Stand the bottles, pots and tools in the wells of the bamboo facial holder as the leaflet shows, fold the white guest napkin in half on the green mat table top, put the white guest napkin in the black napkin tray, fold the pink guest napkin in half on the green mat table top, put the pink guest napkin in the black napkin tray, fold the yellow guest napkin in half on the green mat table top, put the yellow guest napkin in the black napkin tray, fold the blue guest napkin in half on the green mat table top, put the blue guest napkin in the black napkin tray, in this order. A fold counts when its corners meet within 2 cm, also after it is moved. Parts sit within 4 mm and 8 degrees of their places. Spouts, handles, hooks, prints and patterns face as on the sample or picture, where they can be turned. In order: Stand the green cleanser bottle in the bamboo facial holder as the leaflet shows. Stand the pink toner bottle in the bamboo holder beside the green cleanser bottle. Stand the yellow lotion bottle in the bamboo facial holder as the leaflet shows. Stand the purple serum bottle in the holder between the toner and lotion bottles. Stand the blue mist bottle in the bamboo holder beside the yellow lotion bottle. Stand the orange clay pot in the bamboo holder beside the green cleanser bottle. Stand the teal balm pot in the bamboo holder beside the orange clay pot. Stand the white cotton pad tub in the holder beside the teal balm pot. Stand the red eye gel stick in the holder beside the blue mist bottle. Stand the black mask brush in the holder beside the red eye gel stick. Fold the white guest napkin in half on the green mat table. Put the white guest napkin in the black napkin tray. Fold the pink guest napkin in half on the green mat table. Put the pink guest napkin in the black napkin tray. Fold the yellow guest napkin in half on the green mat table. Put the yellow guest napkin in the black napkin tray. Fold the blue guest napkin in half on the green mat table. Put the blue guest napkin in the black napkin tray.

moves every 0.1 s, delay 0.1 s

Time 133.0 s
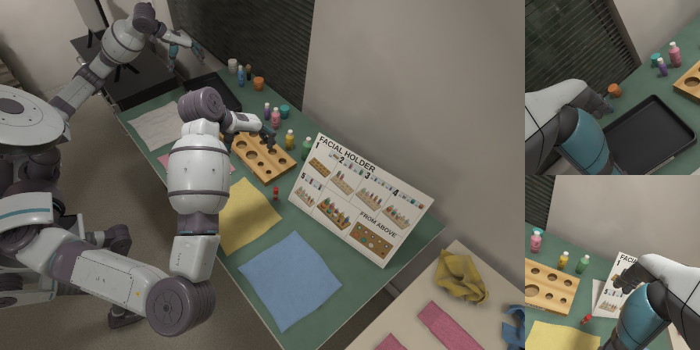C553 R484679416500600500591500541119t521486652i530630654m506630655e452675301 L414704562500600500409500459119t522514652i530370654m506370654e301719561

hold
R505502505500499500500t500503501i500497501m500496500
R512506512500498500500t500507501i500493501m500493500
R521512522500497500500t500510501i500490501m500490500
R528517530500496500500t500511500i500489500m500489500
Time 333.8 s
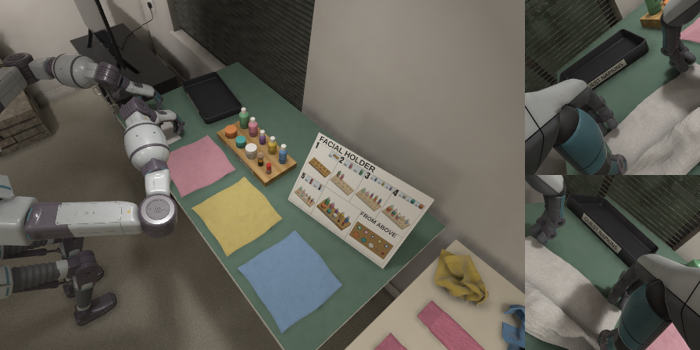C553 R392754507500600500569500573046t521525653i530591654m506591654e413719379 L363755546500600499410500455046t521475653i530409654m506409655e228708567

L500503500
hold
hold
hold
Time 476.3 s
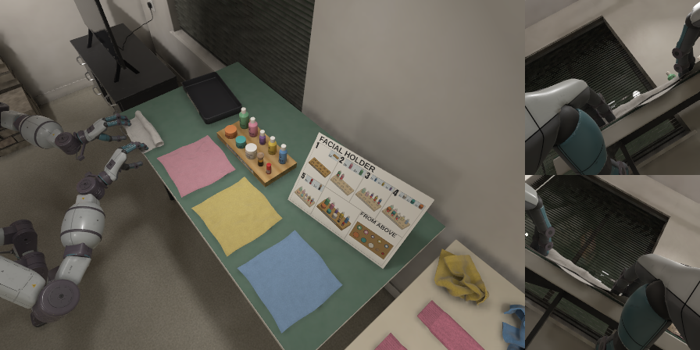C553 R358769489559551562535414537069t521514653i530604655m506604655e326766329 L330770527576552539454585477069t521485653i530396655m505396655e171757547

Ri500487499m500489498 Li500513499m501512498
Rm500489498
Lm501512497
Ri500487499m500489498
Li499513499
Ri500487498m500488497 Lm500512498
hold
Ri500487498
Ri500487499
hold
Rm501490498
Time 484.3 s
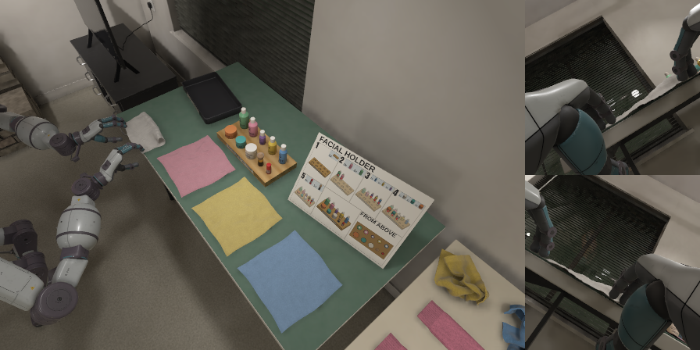C553 R354768487559552562536415538067t521514653i530602655m505602655e324767327 L326769524576553538452585476066t521485653i530399655m506398655e167758546

Rm500498499
Rm501497499
R502499501499500499500i499498499 L502499501501500501500
R505496503498500498500 L504496503502500502500
R508495504495500497500 L506495506505500504500
R510497505492500494500m500501500 L507496508507500506500
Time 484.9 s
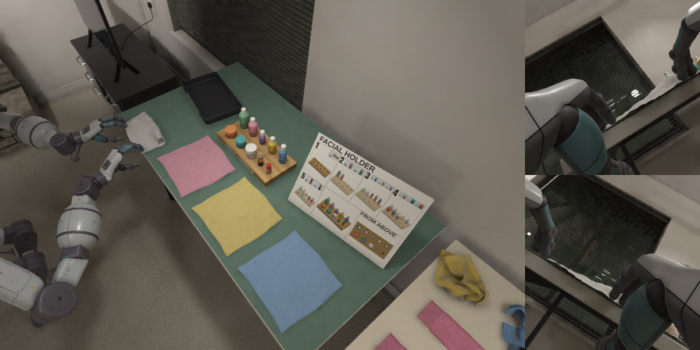C553 R356767487560553561534415540065t521514653i529600654m506600654e326766328 L327768525575554539451584478066t521485653i530399655m506399655e168757547

R508500504493500495500i501501501 L506500507507500505500
R504504502m500502501 L503504503
R502504500i501501501 L501506500
R500503500
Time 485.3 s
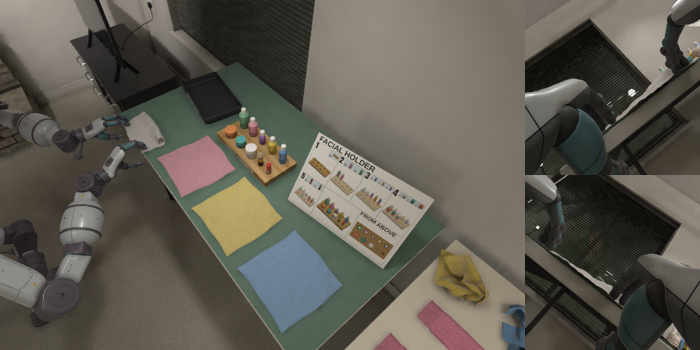C553 R358768489562554557530417546066t521514653i530601655m506601654e327764329 L329769527572554543447583484066t521485653i530399655m506399655e170756548

hold
hold
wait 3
Ri500498499 L501501501
Le501496503
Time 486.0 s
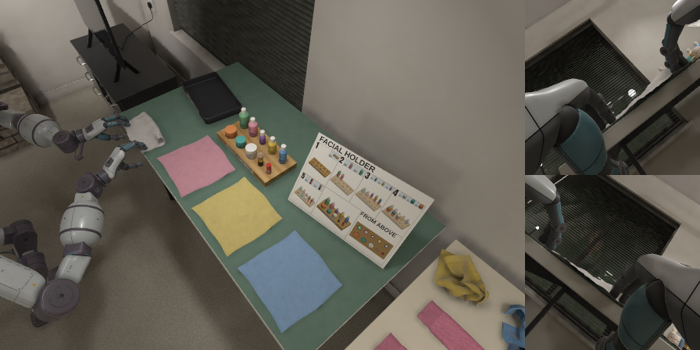C553 R358768488562554557530416546067t521514653i530602655m506602655e327765329 L329769527572554543447583484066t521485653i530398655m506399655e170756548

hold
Ri500497500 L500501501i500502500
Ri500496500 L500501500500500501500
hold
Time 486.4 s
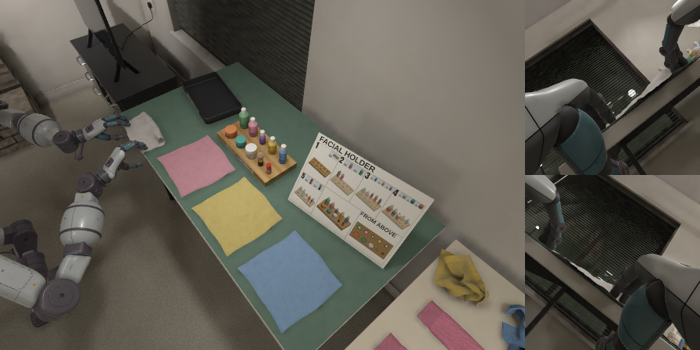C553 R358768488562554557530416546068t521514653i530603654m506602655e327765329 L329769527572554543447583484066t521485653i530398655m506399655e170755549

R501502500 L501502501
R501503500 L501503501
R501504500i499495501 L500504501i500503500
hold
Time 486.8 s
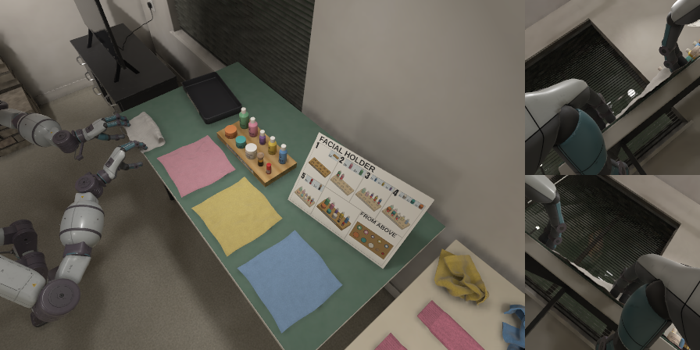C553 R358768488562554557530416546068t521514653i530603654m506602655e327765329 L329769527572554543447583485067t521485653i530397654m506399655e170755549

R501504500499500500500
Ri500494500 L501504501i500505500
R502504501499500500500i500493500
R502504501 Li499506500
L501504501i499507500
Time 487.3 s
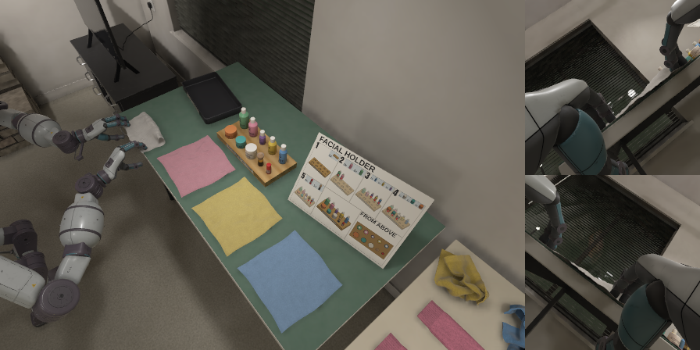C553 R358768488562553557529416546068t521514653i529603655m506602655e327765328 L329770527572554543447583485067t521485653i530396654m506398655e170755548

Ri501492500
Li500508500m501501499
Ri501492499
Ri500491499 Li500509500
R500505500i500491499 L500504501m500501500
R498505498 L498505499i500509500
R496504497 L496505498i500510500
R495504496i500489500 L495504496i500511500
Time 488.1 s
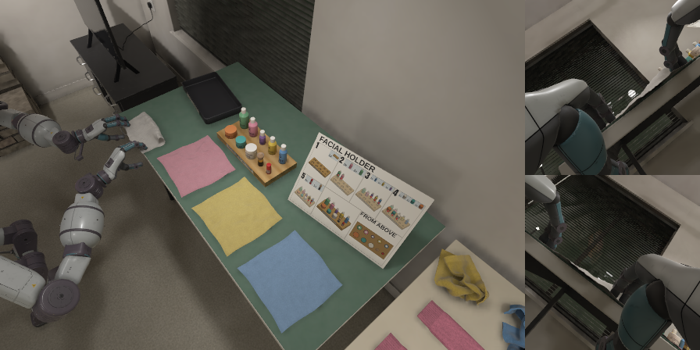C553 R358769488563553557529416546069t521514653i530604654m506603655e327765328 L328770527572554543447583485068t521485653i530396655m506398654e170756548

R494504495i500488499m500498499 L494504495i500513499
R494504495 L493504495
R495504496i500487499m500497499 L494504496i500514499m500502500
Ri500487499 Lm500503500
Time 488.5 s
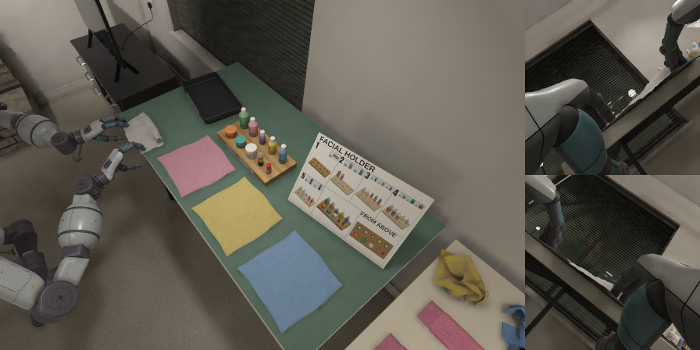C553 R356769487563553557529416546069t521514653i530604654m506602654e326765327 L326770526572554543447583484068t521485653i530396655m506398654e168756548

Ri500486499 Li500515499
Lm499502500
Ri500485499m500497500 Li501516498
R499503499 L500503499
R500500500i500484499 L500500500i501516498m500502500
R502498501 L502498502i500516498
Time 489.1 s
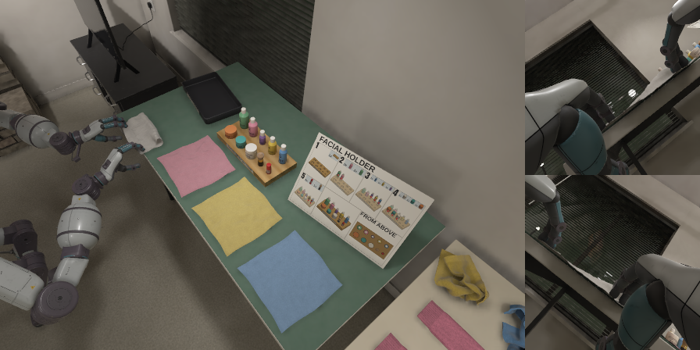C553 R356768486563553557529416546067t521514653i530602655m506601654e326765327 L326769525572554544447583484066t521485653i530399654m505400654e168756548

R507498504 L506497506m501500500
R509500506m500501500 L509499508i499512499m500499500
R510505506i500492499 L509504509i499507500
R509509505i500496500m500502500 L508509508i499502501m500499500
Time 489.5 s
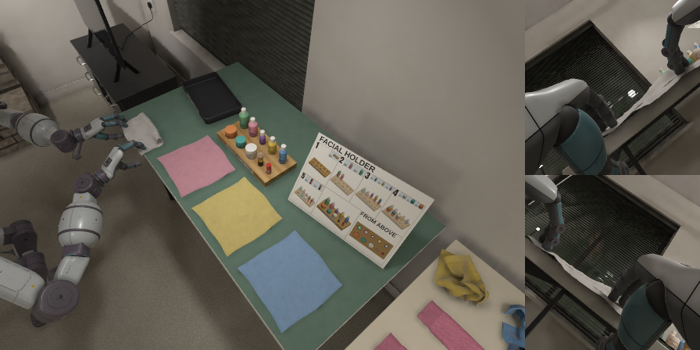C553 R358766488562553558529416546062t521514653i530592654m506600654e327765328 L328767527572554543447583485060t521485653i530409653m506400654e170755548

R507512504i500499500 L506512506i499499501e504501500
R506513503i500501501 L505513505i500498501
Ri499501501 Li500497501
Ri500501501 Li501498501
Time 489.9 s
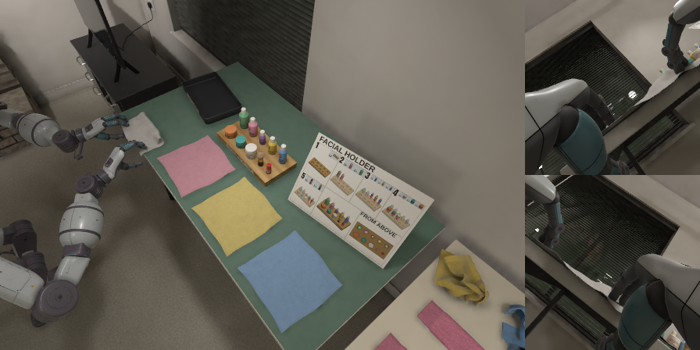C553 R358767488563552558528415545065t521515653i530598654m506601654e326766328 L329768528573553543448584485064t521485653i529402654m506399654e170756548

Ri500499501 Li501500501
Ri500498501 L503507503i501501501
hold
R505506504i500497500 L505505504
R508504506i500496500 L508503506
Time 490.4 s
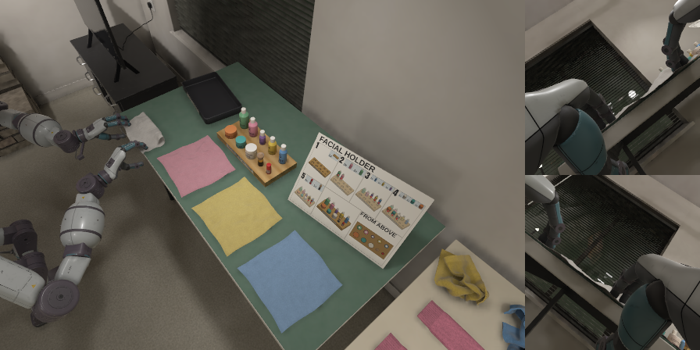C553 R359768489563552558529416545067t521514653i530602655m506601654e326766329 L329769528573553543447584485066t521485653i530398655m506399654e170756548

R510504508 L510503508i500504500
R511504508i500496500 L510503508
R510503508 L510503508
R510503508 L510503508i500503499
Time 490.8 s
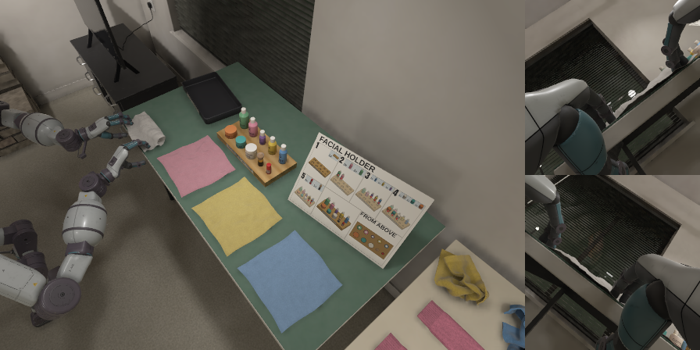C553 R361768491562553558529416546067t521514653i530602655m506601654e327766331 L332769530572554543447583485066t521485653i530399655m506399654e172756548

R509503506 L508503507
hold
hold
hold
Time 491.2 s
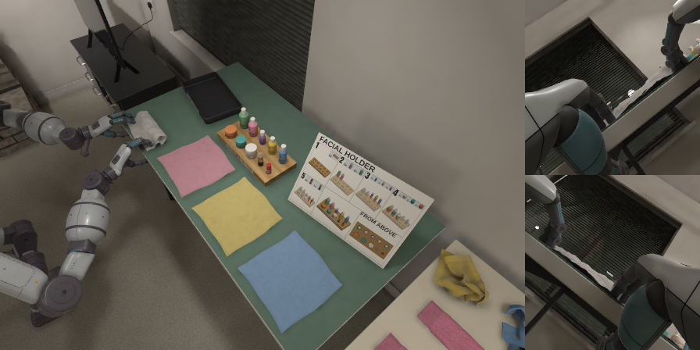C553 R364768493562553557529416546066t521514653i530601655m506601654e327766332 L335769532572554543447583485065t521485653i530400654m506399654e174756548

R500498499 L499497500
R497493497 L496492497i499501501
R492493494 L491492493
R488496491i500501500e500497492 L488497490i500498500e492497501
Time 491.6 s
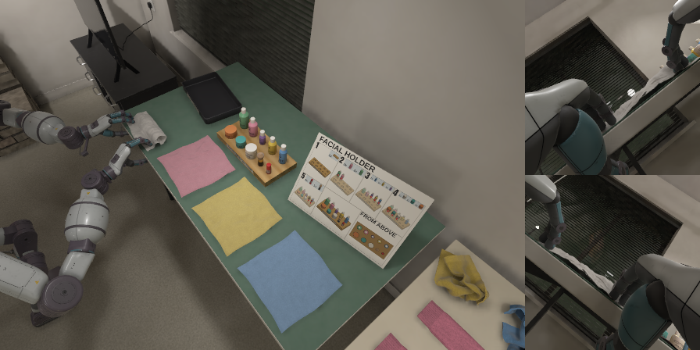C553 R363766492562554557529416546065t521514653i530598655m506601654e328765332 L334767531572555543446583484065t521485653i530401655m506399654e173755549

R489503492i500503500e498499493 L490504493e493499500
R495508496 L495508497e496502499
L499508499e498503498
Le500501499
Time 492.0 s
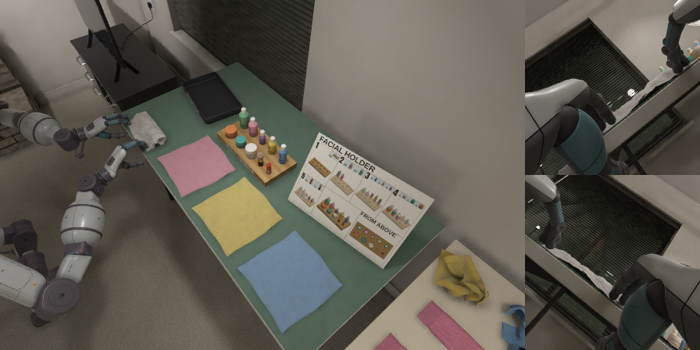C553 R360768489562554557530417546067t521514653i530602655m506601654e327766329 L330769529572555543446583484066t521485653i530399654m506399654e171756549

hold
L500501500
hold
R500498500 L500498500
R501496501 L501495501
